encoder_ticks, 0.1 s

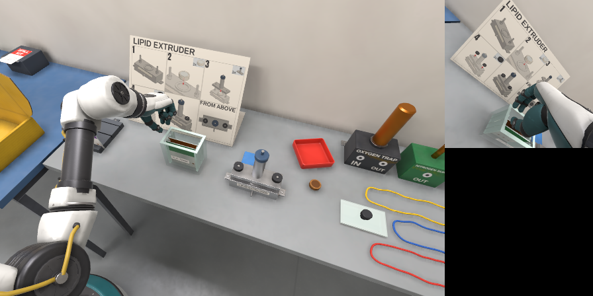R joints 17 36 97 13 -76 21, 512 -493 163, 3 -17 -98, 93 -36 9, 16, tips 15 31 124, 24 63 126, 6 62 125, -10 40 66, -21 39 60. Torso joints 392. Base. Camera 42 -643 637, 63 -4 -78, -3 -100 2
2242,2462,3147,2200,1188,2290,16,15,31,124,24,63,126,6,62,125,-10,40,66,-21,39,60,392,0,0,2048

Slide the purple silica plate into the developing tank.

2265,2397,3173,2207,1150,2313,16,14,32,124,24,63,126,6,62,125,-10,40,66,-21,39,60,392,0,0,2048
